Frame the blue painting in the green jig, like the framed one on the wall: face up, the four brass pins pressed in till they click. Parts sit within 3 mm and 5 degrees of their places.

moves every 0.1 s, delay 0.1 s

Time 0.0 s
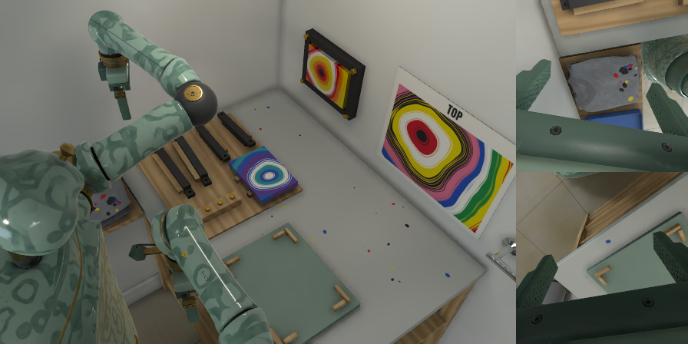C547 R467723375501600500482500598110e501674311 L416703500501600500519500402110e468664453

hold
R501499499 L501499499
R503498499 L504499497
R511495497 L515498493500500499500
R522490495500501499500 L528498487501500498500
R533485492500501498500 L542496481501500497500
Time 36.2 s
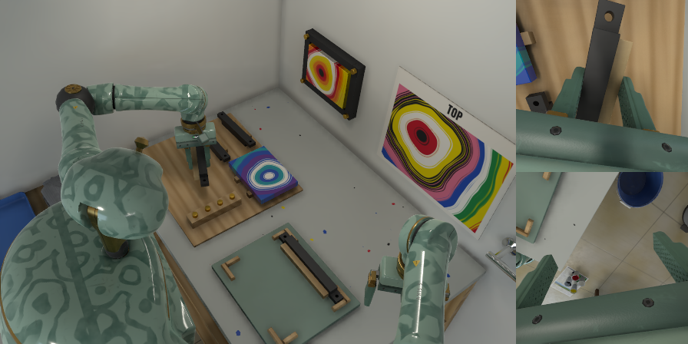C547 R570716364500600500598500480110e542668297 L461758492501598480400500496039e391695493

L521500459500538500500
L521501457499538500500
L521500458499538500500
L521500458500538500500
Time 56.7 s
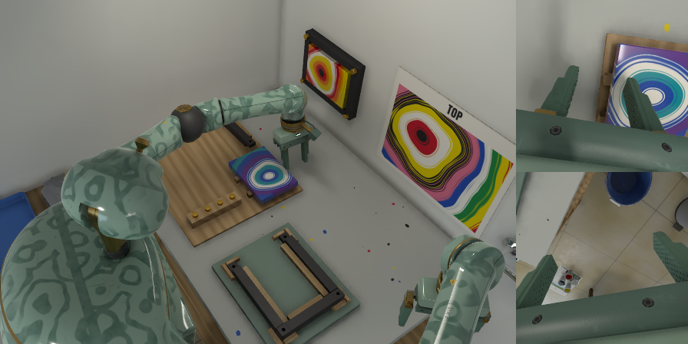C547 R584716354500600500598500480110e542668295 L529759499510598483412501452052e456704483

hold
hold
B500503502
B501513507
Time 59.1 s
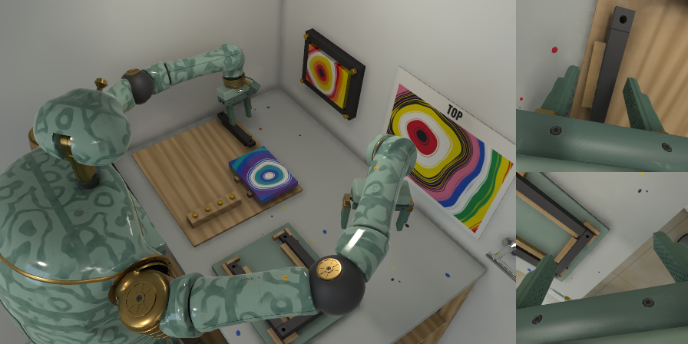C547 R564716412500600500600500495110e531668348 L488760548513598484420501440052e418705521

L497519499499500501500
L497524500
L498524500
L499519500
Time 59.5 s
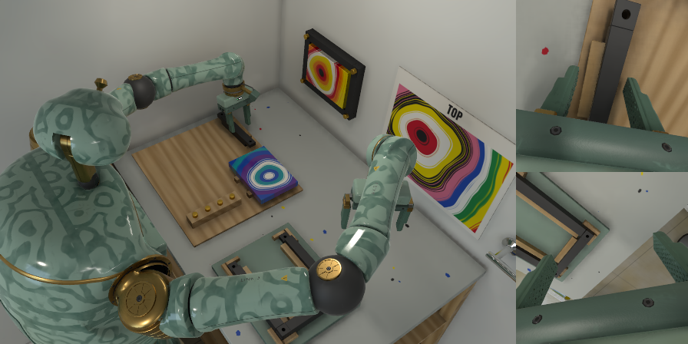C547 R564716412500600500600500495110e531668348 L487769548512598483420499440052e419709519

L499512499
L500507499
hold
hold
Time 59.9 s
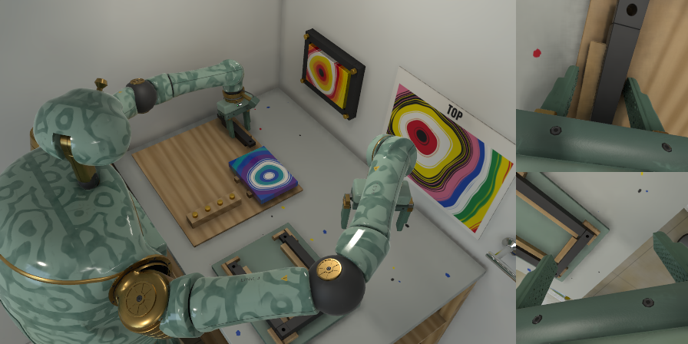C547 R564716412500600500600500495110e531668348 L487773548512598483420499440052e420711519

L499499500
L499499500500500500460
L499499500500500500460
L500499500500500500460
L500499500500500500490
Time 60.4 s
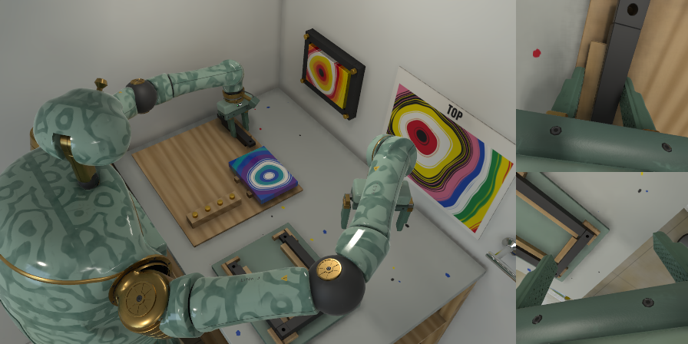C547 R564716412500600500600500495110e531668348 L487773548512598483420499440039e419711519

L500499499500500500490
L499499499500500500490
hold
hold
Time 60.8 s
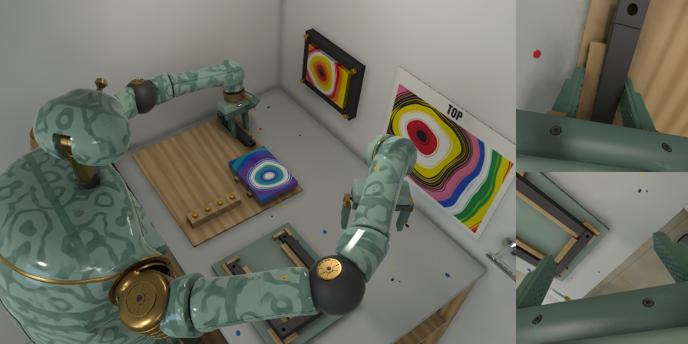C547 R564716412500600500600500495110e531668348 L487773548512598483420499440039e419711519

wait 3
L500494500
L500488500
L500475500
L500465498
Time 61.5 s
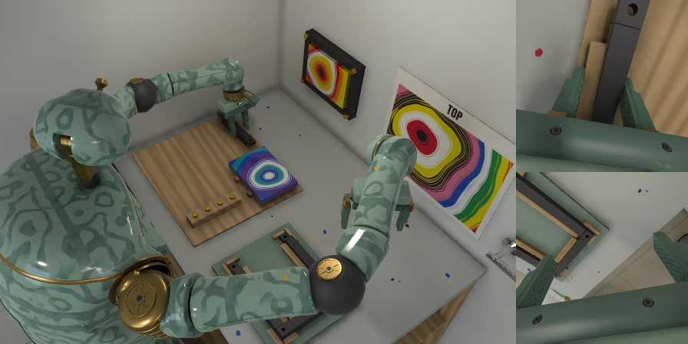C547 R564716412500600500600500495110e531668348 L487770548512598483420499440039e419709520

L500468492500503500500
L501478484500506500500
L504490471500510500500
L507497458500515500500e495500502
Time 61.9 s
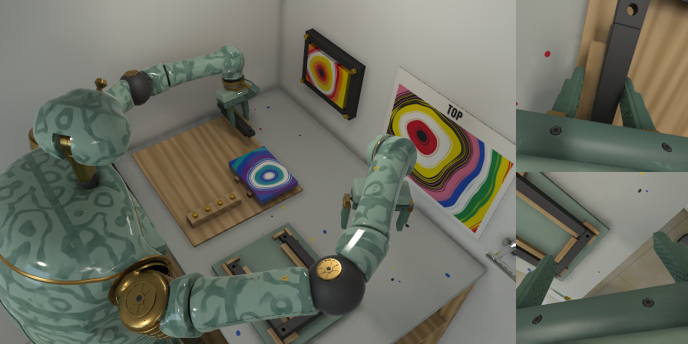C547 R564716412500600500600500495110e531668348 L488758541511598483416500446039e415705522

L509500446499519500500e499501500
L510500438499522500500
L510501435499523500500
L510501434500523500500
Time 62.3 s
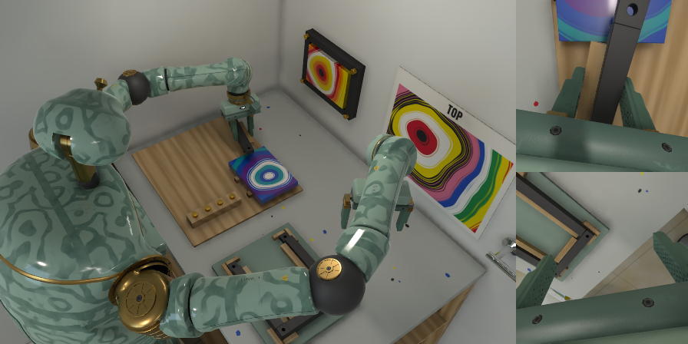C547 R564716412500600500600500495110e531668348 L491758520506598481405500470039e416707521

L510501434500523500500
L510501434499523500500
L510500435499523501500
L510500436499523500500
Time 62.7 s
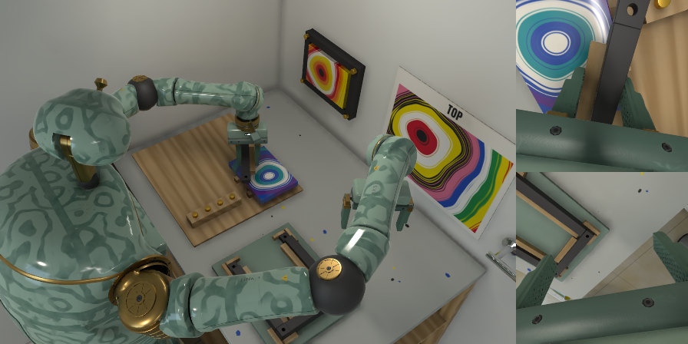C547 R564716412500600500600500495110e531668348 L495759493500598480400500503039e426708516

L510500435499523500500
L510500436500523500500
L510500436500523500500
L510500437500523499500
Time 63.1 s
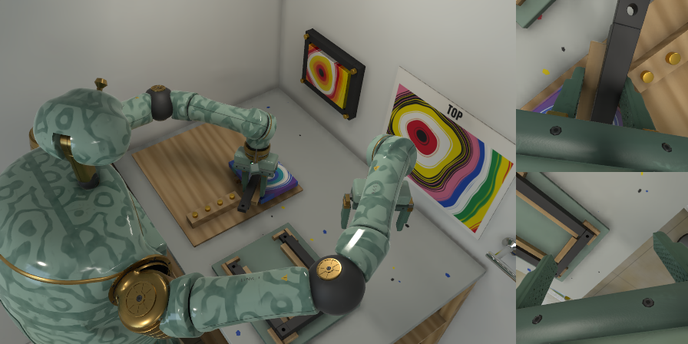C547 R564716412500600500600500495110e531668348 L499759465492598482407500537039e440710504

L510500437499522499500
L510500436499522500500
L510500439500522500500
L510500442500521499500
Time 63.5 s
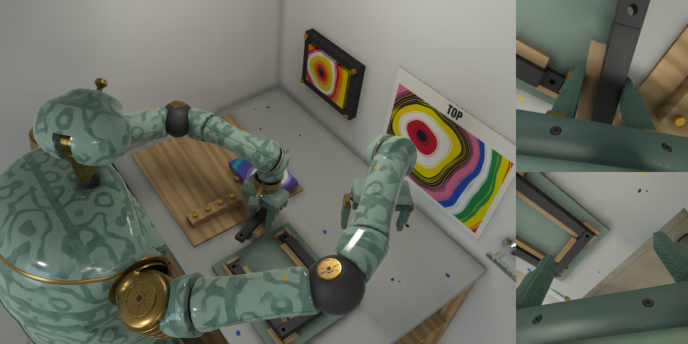C547 R564716412500600500600500495110e531668348 L503759438486598484424500565039e453710486

L508500452500517499500
L505499463500513499500
L503499478500508499500
L502499490499504500500
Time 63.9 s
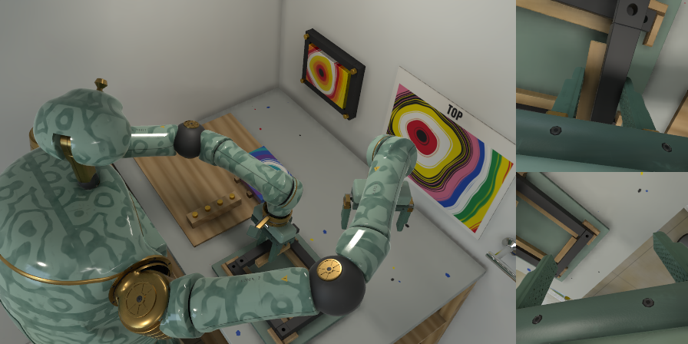C547 R564716412500600500600500495110e531668348 L506760419484598488442500581039e459710471

L501500497
L500500499500500500500
L499499500
hold
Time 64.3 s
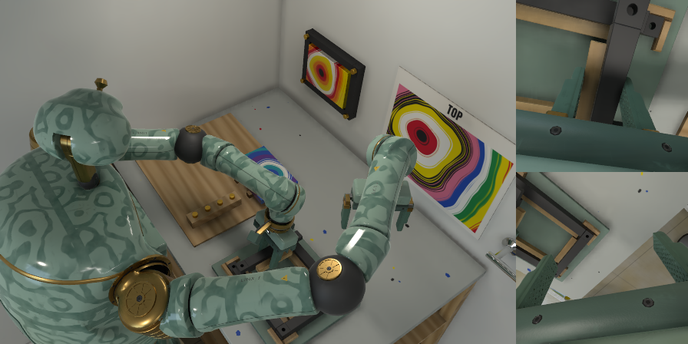C547 R564716412500600500600500495110e531668348 L507760418483598488444501583039e459710470

L499499501
L497501504500500499500
L494503508
L489505516501500498500
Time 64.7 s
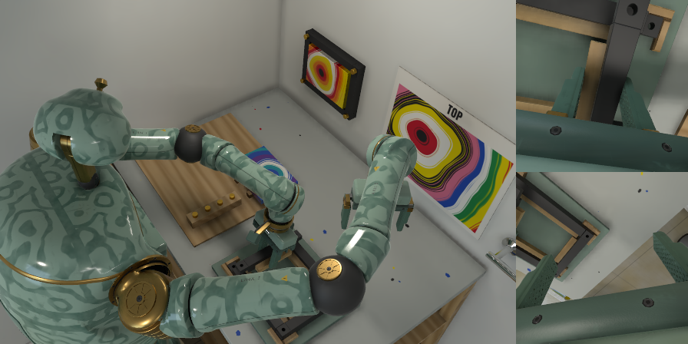C547 R564716412500600500600500495110e531668348 L505760420485598488444501583039e458711473

L486507521502500498500
L487506519502500498500
L492504512
L496506505
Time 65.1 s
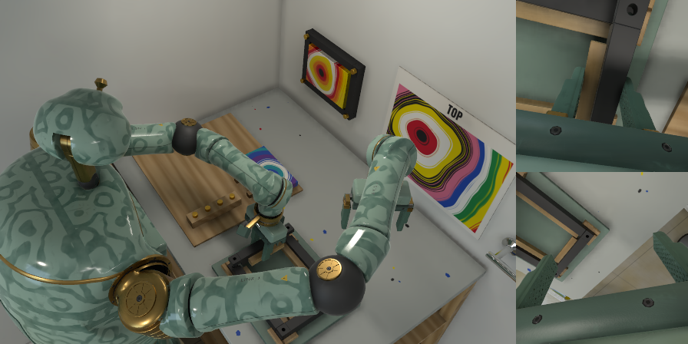C547 R564716412500600500600500495110e531668348 L501763427488599490443501582039e455713481

L499510501
L499511500
L499509500
L499505499
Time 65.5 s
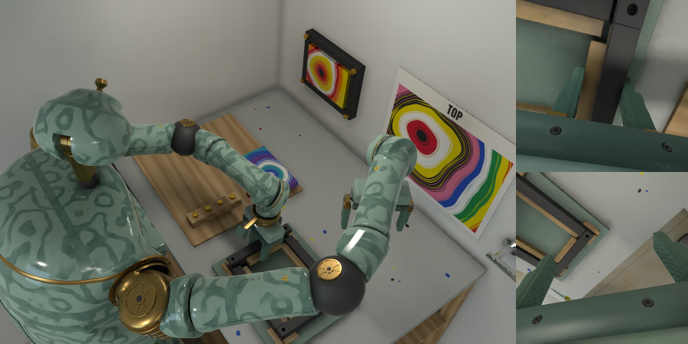C547 R564716412500600500600500495110e531668348 L501767427487599490444501583039e454716481

L498501498
L498500498499500501500
L499501499498500503500
L500501499498500503500
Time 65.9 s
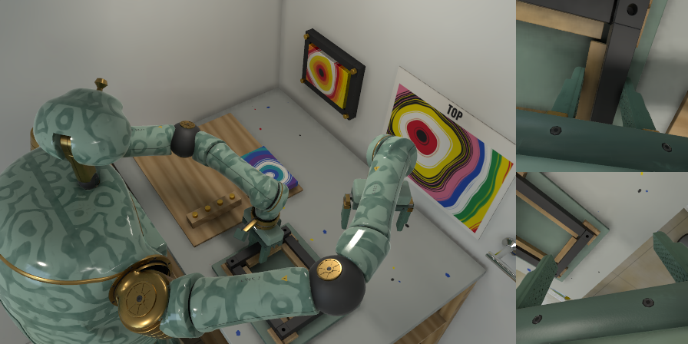C547 R564716412500600500600500495110e531668348 L500768427486598489443501582039e454716481

L500501498
L500503499
L500506499
L499506500
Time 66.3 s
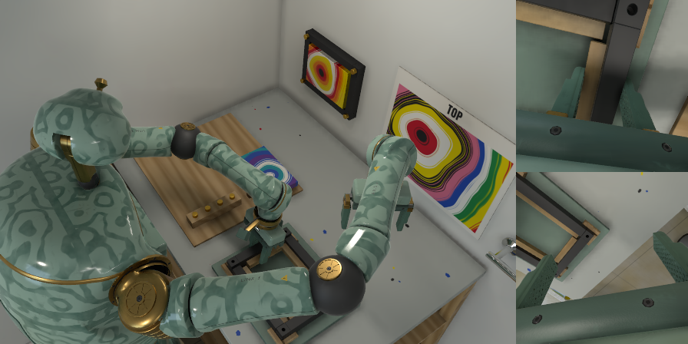C547 R564716412500600500600500495110e531668348 L501769427484598488443501582039e454717480

L499504500
L499502500
hold
hold
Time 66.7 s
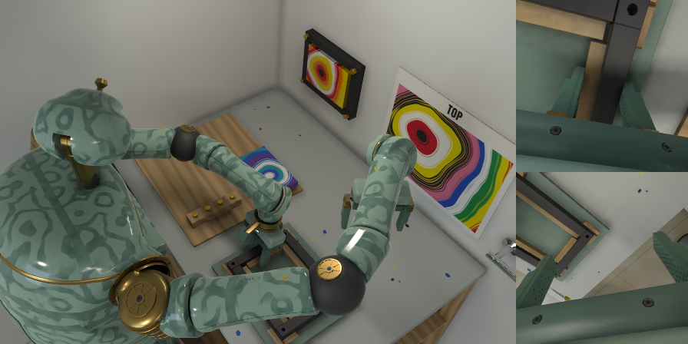C547 R564716412500600500600500495110e531668348 L501771427484598488443501582039e454718480

L499500499500500500513
hold
L500500500
hold
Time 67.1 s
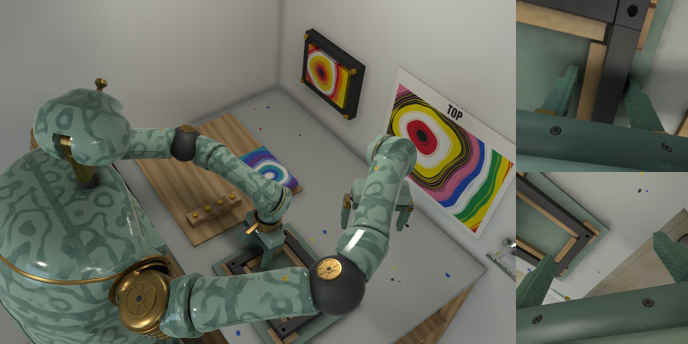C547 R564716412500600500600500495110e531668348 L501771427484598488443501582052e454718480

hold
hold
L499493500
R499499500500500500460 L499485500
R499500501500501500460 L499473501500499500500
